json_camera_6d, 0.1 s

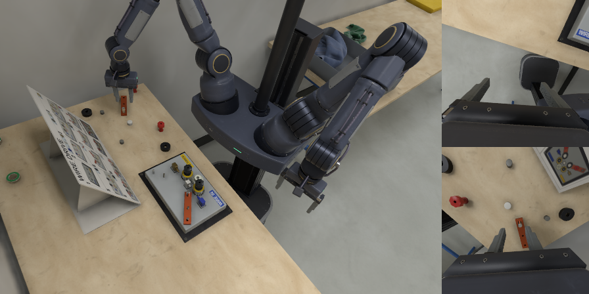R -382 -192 1187, -14 63 77, -99 -5 -14, 42. L 234 159 953, -14 63 77, -75 -58 33, 110. Base. Camera 1791, 15 -63 -77
{"right": {"position": [-0.382, -0.192, 1.187], "rotation": [0.053, 0.776, -0.629, -0.989, -0.045, -0.139], "gripper": 0.042}, "left": {"position": [0.234, 0.159, 0.953], "rotation": [-0.647, 0.527, -0.551, -0.748, -0.576, 0.329], "gripper": 0.110}, "base": [0.000, 0.000, 0.000]}

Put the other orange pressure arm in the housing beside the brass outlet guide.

{"right": {"position": [-0.401, -0.210, 1.211], "rotation": [0.190, 0.775, -0.603, -0.971, 0.059, -0.231], "gripper": 0.042}, "left": {"position": [0.234, 0.159, 0.953], "rotation": [-0.647, 0.526, -0.551, -0.748, -0.576, 0.329], "gripper": 0.110}, "base": [0.000, 0.000, 0.000]}
